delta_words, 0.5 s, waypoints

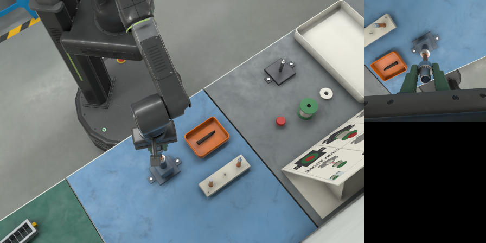R -119 1097 406, 0 100 0, -98 0 -20, 26. Camera 1312, -4 91 40, 100 5 0

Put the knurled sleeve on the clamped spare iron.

R down 13 near 1 tipaway 0 close 13
